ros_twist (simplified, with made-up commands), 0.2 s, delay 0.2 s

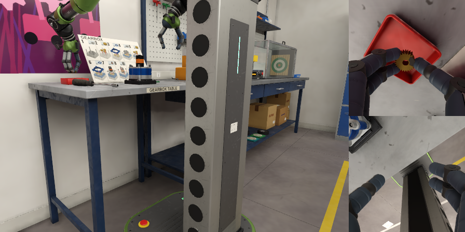R 277 -165 1044, 0 0 -100, -50 -87 0, 60, tips 0 -39 146, 12 38 146, -12 38 147. L 623 188 921, 0 0 -100, 50 -87 0, 16, tips 0 17 144, 12 -16 146, -12 -16 146. Base. Camera -521 670 918, 67 -72 -20, -73 -68 1

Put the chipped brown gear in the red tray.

right_twist: {linear: {x: 0.000, y: 0.000, z: 0.000}, angular: {x: 0.00, y: 0.00, z: 0.00}}
right_gripper: {position: 0.060}
right_thumb: {thumb_x: 0.000, thumb_y: 0.000, thumb_z: 0.000}
right_index: {index_x: 0.000, index_y: 0.000, index_z: 0.000}
right_middle: {middle_x: 0.000, middle_y: 0.000, middle_z: 0.000}
left_twist: {linear: {x: -0.022, y: -0.003, z: -0.088}, angular: {x: 0.00, y: 0.00, z: 0.00}}
left_gripper: {position: 0.001}
left_thumb: {thumb_x: 0.000, thumb_y: 0.000, thumb_z: 0.000}
left_index: {index_x: 0.000, index_y: 0.000, index_z: 0.000}
left_middle: {middle_x: 0.000, middle_y: 0.000, middle_z: 0.000}
cmd_vel: {linear: {x: 0.000, y: 0.000}, angular: {z: 0.00}}
